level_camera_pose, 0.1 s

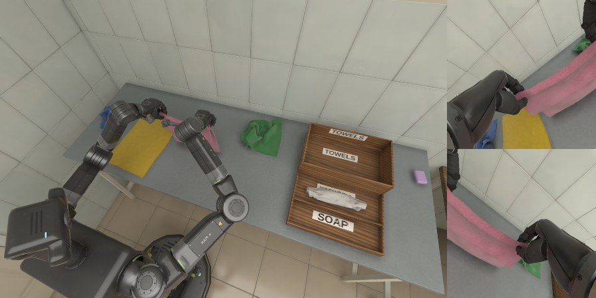R -143 736 591, 4 97 22, 26 -23 94, 3, tips 16 43 122, 21 60 125, 4 61 124, -13 56 121, -28 59 109. L -340 738 665, 11 97 20, -42 23 -88, 2, tips 16 -41 123, 20 -58 126, 5 -57 125, -13 -51 122, -28 -53 109. Base. Camera 1010, -6 84 54, 100 7 0
R464684398504597522526477594003t500500500i500500500m500500500r500500500l500500500 L415684416511597520458523412002t500500500i500500500m500500500r500500500l500500500 B500500500

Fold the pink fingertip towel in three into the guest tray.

R467677398505597524526476594000t501510496i500491497m500498499l500501500 L418678417512597521458524412000t500487495i500511496m500503498
